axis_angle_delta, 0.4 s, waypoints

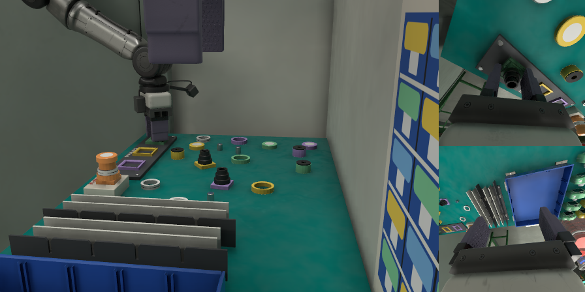R 385 -229 280, 0 0 -100, 0 -100 0, 94. L 157 390 29, 0 0 -100, 53 -85 0, 39. Base. Camera 467 -595 302, -15 95 -29, 99 16 -1

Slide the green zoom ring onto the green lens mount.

right position: 0.0 0.0 0.0
left position: 0.5 -0.2 2.6; rotation: -0.10 -0.06 0.99 0.5
base: 0.0 0.0 0.0
